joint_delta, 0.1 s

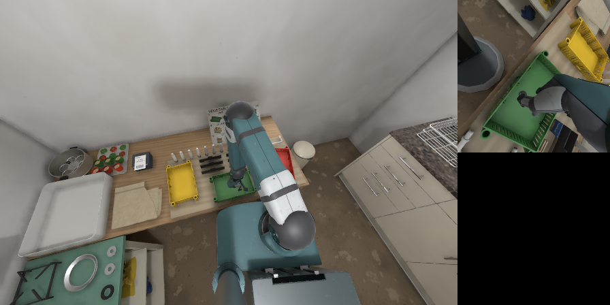R joints -19 68 122 -17 -77, 366 77 126, 17 -56 -81, -1 82 -57, 0, tips 48 54 112, 21 42 63, 5 41 112. Torso joints 962. Base. Head -4 58. Camera 9 168 1080, 53 -3 -84, -6 -100 0

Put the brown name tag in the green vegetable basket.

R544500419598456500t500500500i500500500m500500500 B500500500
